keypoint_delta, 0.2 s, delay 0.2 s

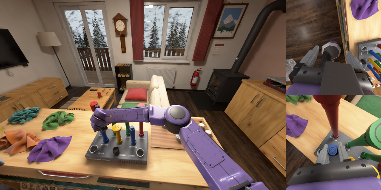R -268 506 405, -35 85 40, 76 0 66, 31. L -534 381 110, 0 100 0, 48 0 88, 94. Base. Camera 711, 0 54 84, 100 0 0

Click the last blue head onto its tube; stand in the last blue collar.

R500499500480501481522501517 L500500500 B500500500
